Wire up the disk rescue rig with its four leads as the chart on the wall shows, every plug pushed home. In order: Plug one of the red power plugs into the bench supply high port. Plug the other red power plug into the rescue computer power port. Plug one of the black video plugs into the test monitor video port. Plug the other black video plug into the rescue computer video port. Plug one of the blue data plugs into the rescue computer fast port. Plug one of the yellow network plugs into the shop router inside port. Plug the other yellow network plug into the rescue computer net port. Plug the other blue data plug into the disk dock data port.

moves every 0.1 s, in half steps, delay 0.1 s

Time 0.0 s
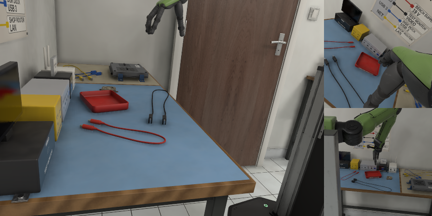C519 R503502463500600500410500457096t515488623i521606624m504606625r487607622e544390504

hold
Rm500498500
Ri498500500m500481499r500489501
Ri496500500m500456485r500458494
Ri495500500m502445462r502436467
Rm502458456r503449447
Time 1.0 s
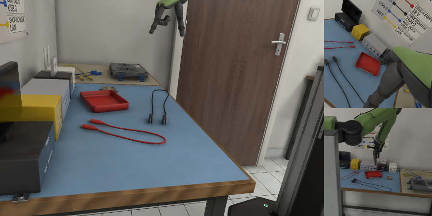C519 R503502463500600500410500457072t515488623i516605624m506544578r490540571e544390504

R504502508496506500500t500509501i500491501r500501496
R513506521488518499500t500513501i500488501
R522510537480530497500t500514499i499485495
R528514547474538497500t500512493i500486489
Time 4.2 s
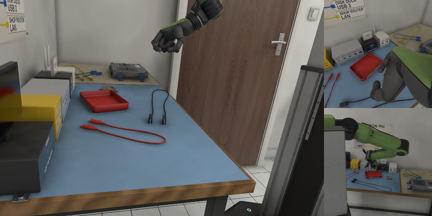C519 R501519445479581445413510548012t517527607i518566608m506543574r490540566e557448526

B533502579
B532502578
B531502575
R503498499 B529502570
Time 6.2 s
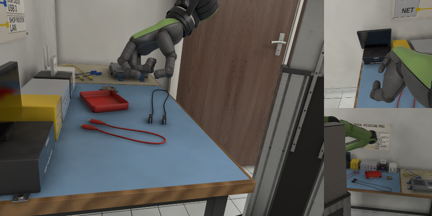C519 R494524361506581442401510504012t517527607i518566608m506543574r490540566e508451454

R501522498e498520499
Re498506499
hold
hold
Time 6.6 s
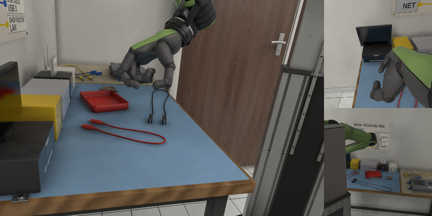C519 R494527361506581442401510504012t517527607i518566608m506543574r490540566e507456454

R500500500
hold
R493504505498508499500
R481508513497522497500
R469516521496538499500
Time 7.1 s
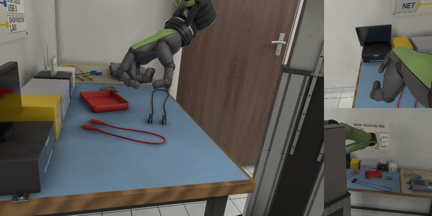C519 R494528361505581442401510506012t517527607i518566608m506543574r490540566e507456454

R461522528494548498500
R460528529494554495500
R459528531495556496500
R462528531498558496500
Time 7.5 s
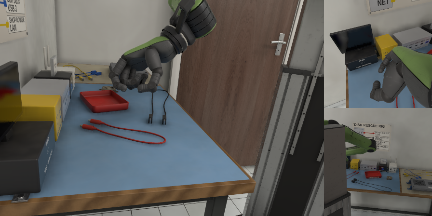C519 R486532367487579440408513537012t517527607i518566608m506543574r490540566e515469456

R463528529501558496500
R465530530501556496500
R467528530504556495500
R470528533507556495500
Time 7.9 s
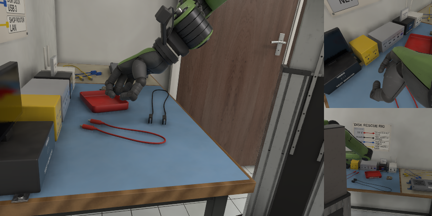C519 R477539373467579449431517571012t517527607i518566608m506543574r490540566e523484451

R473526532507556495500
R476526532509556495500
R479524532512556495500
R482522532514554493500
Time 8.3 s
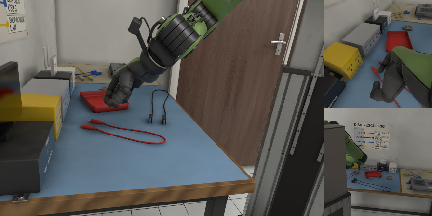C519 R471545381453583470467514593012t517527607i518566608m506543574r490540566e527493439

R485518531516554493500
R491514526515546494500
R496508520512536495500
R499504514508522496500
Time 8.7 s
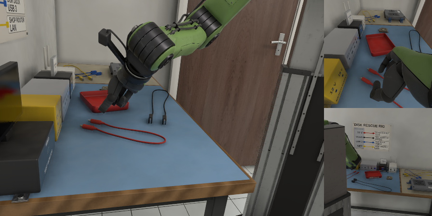C519 R468550389451587500507504600012t517527607i518566608m506543574r490540566e526497424

R499500507
hold
hold
R497502500500500500500
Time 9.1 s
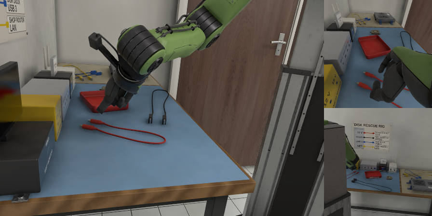C519 R468550390452588506514501599012t517527607i518566608m506543574r490540566e526497422

R487514500501506496500
R476528498503510490500
R470534496503510487500
R473532496503510487500
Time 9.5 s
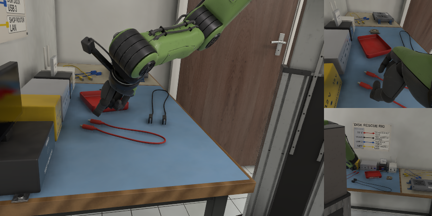C519 R465553391456589509518499598012t517527607i518566608m506543574r490540566e525497418

R474530497500508487500
R476528498498506490500
R484528500497504495500
R493526499497502497500
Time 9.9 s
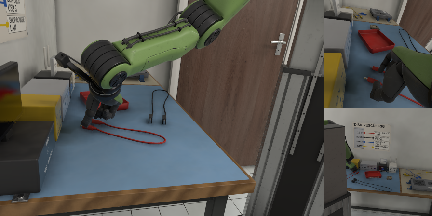C519 R460560390465593512523497597012t517527607i518566608m506543574r490540566e522495407

R497522500496500499500
R497518500
hold
Ri499501500
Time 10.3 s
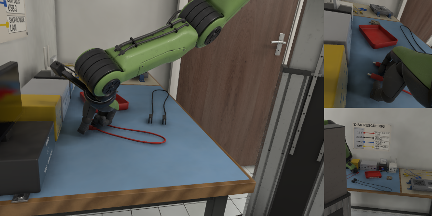C519 R459564390466593510524499597012t517527607i518565607m506543574r490540566e521494403

hold
Ri499502501
hold
Rt500505500i500497501
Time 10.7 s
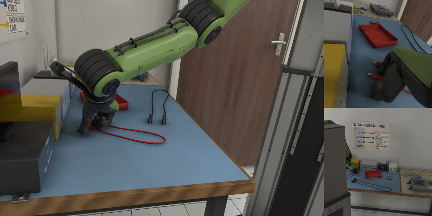C519 R459565390466594510524499597012t517527607i518565607m506543574r490540566e522494403

Ri500496501
Ri500496501
Rt500503499i500495500
Ri501495500
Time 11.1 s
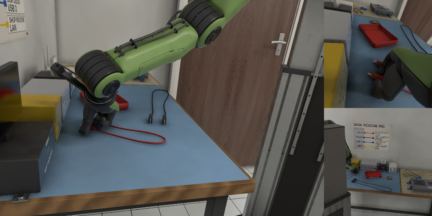C519 R459565390466594510524499597005t517532607i518561608m506543574r490540566e522494403

Rt500502500i501494500
Rt500502500i501495500
Rt500499500i500499499
Rt500502498i500498498m500500499r500500499
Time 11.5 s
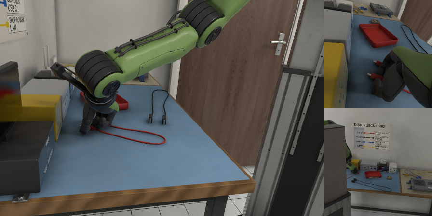C519 R459565390466594510524499597001t517534607i519556609m506543574r490540566e522494403

Rt501505497i501496497m500500497r500500497
Rt501506497i501495497
Ri501494497m500500497r500500497
Rt501506498m500500497r500500497
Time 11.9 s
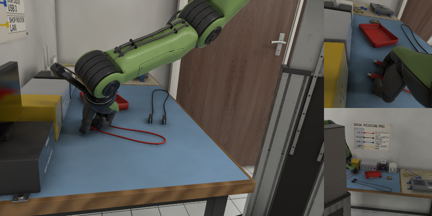C519 R459565390466594509524499597000t518534606i519556608m506543572r490540564e522494403

Rm500500497
Ri501494497m500500497r500500497
Rt500506497m500500497r500501497
Ri501493497m500500497
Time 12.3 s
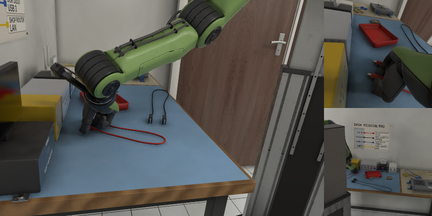C519 R459565390466594509524499597000t518535606i519556608m506544568r490540561e522494403

R500492500t501511494i502489494m500500497r500501498
R500480500502500501500t502515492i503486491m500501498r500501498
R500472500503500503500i503486491m500501498
R500472500504498501500t501513494i502488493m500501498r500501498
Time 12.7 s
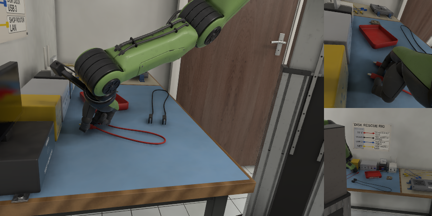C519 R459563390465593510524498597000t518535606i519556608m506544564r490542557e521494405

R499464494504494498500t500508496i501492495
R496454486505488494500t500507497i500492496r500501499
R498456480503478487500
R502466476504468480500
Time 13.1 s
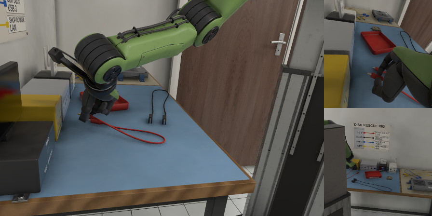C519 R458554388467594511518495598000t517535606i518556609m506545563r490543556e520493407

R505478475503462477500
R505484478505462475500
R504490483504468480500
R503494484501476486500
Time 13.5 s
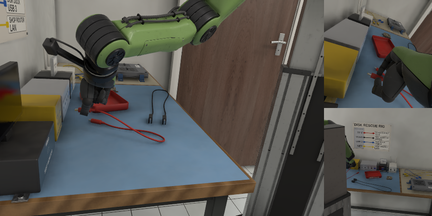C519 R459550383479598507493492599000t517535606i518556609m506545563r490543556e520493408

R502496491501486493500
hold
hold
hold
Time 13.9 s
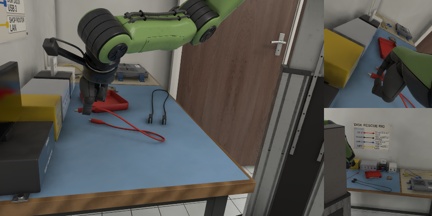C519 R460549381485599506481492598000t517535606i518556609m506545563r490543556e520493409

B500500497
B500500485
B500500469
R500500503 B500500461
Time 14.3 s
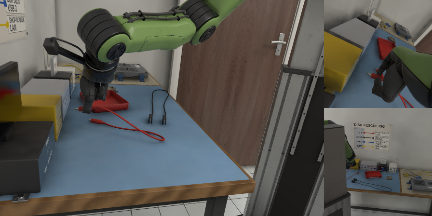C519 R459549386485599506484491598000t517535606i518556609m506545563r490543556e520493410

B500500467
B500500483
R501500496
hold
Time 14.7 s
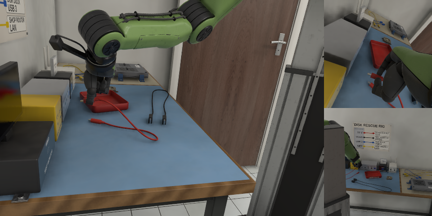C519 R458550399486599507491492599000t517535606i518556609m506545563r490543556e520493420

R501500498501500498500
hold
hold
hold
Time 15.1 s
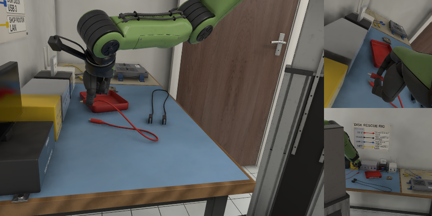C519 R458550398487599507491492599000t517535606i518556609m506545563r490543556e520493419

hold
R500494500
R500482500e500482500
R500466500e500466500
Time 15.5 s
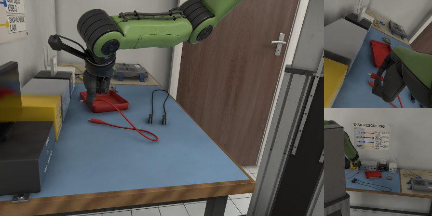C519 R458548398487599507491491599000t517535606i518556609m506545563r490543556e520492419

R500454500e500456500
R502450501e499456502
R502454501e500456500
R502468501e501460498
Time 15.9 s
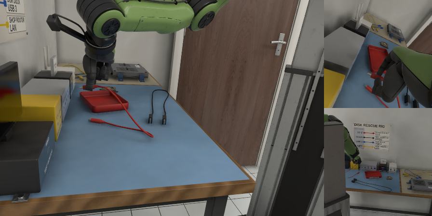C519 R458539398486599508491491599000t517535606i518556609m506545563r490543556e520485419

R500486500
hold
hold
hold
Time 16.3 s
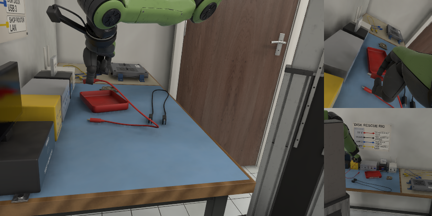C519 R458537398487599507491492599000t517535606i518556609m506545563r490543556e520480419

hold
hold
hold
hold
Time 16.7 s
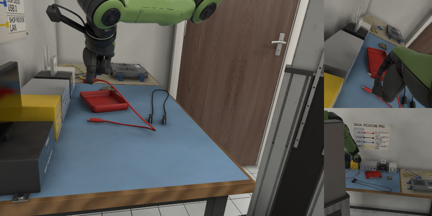C519 R458536398487599507491492599000t517535606i518556609m506545563r490543556e520480419

hold
hold
hold
R509518489495496504500
R516540479488492507500
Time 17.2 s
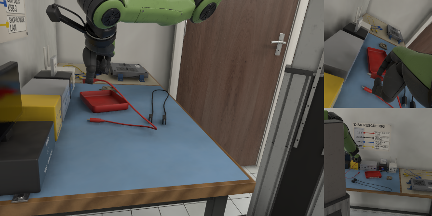C519 R458536398487599507491492599000t517535606i518556609m506545563r490543556e520480419

R509562475483490508500
R495572475479490510500
R478568476478490512500t501508496i502491495
R465556477478490512500t501510495i502490494
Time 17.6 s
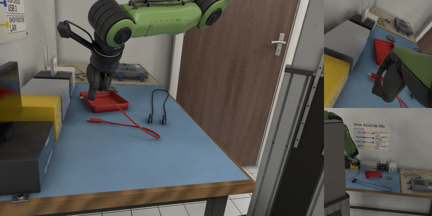C519 R459548393481598495485502599000t517535606i518556609m506545563r490543556e524483419

R467540481481492511500t502511494i503489493
R477528487487494508500t502513493i503487492
R490514493492496504500t502514492i503486491
R495504497t502513493i503487492
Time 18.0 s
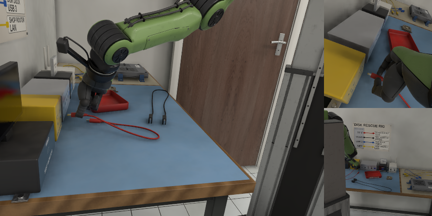C519 R452557389475595481479514597000t518535606i518555609m506545563r490543556e525484417

Rt501509496i502491495
R500498500t501507496i502492495
R500498500
R496498499501500498500
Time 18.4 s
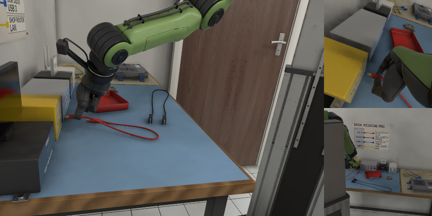C519 R452558388474594480478515596000t518535606i519555609m506545563r490543556e525484417

R489500498
R488500497499500497500
R489500498
R491498496
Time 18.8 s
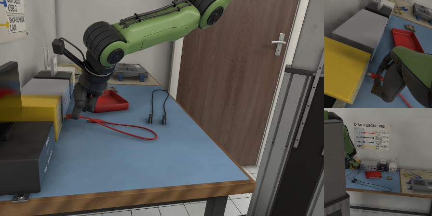C519 R450558388475595480478515596000t518535606i520555608m506545563r490543556e523482414

R493498500
R494498498
R494498498t501509495i501491495
Rt501511494i501490494
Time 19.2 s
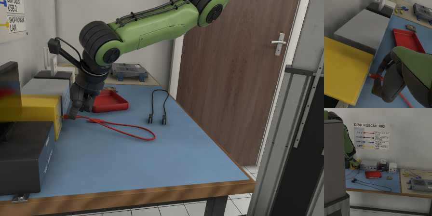C519 R449558388476595480478515596001t518534606i520555608m506545563r490543556e522482413

Rt501513494i501488493
Rt502514493i502487492
Rt502515491i502485490
Rt502516491
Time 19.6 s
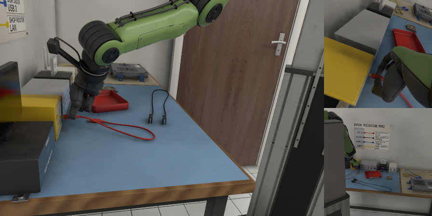C519 R448558388476595480478515596000t517535606i520556609m506545563r490543556e522482413

Rt503516491
R497498498t504521486i505480484
R493496496t504525482i505476480
R493496496t505526481i506475479
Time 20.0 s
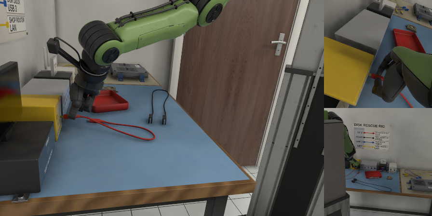C519 R448558388476595480478515596000t517535606i519555609m506545563r490543556e522482413

R491496496
R489496498
R488498497499498502500
R489500495497498501500
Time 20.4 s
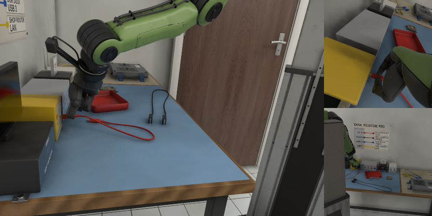C519 R448558387476595480478515596000t517536606i518556609m506545563r490543556e522481412

R487500494497500501500
R487498491
R485496490
R484494492
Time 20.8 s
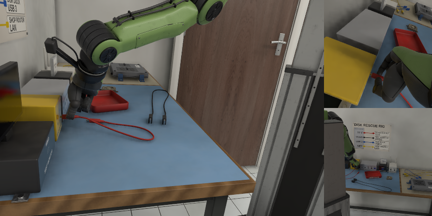C519 R447558387476595479478516596000t517536606i518556609m506545563r490543556e521481411

R483492493
R480492494
R482494495
hold
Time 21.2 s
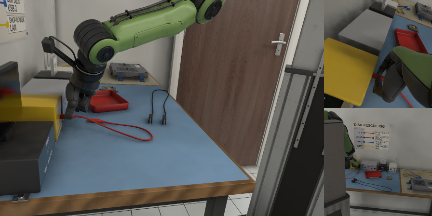C519 R446558387477595479478516596000t516536606i518556609m506545563r490543556e521480410

R486494493
R486494493497500501500
hold
hold
R493496496499500502500t503515491i503484490
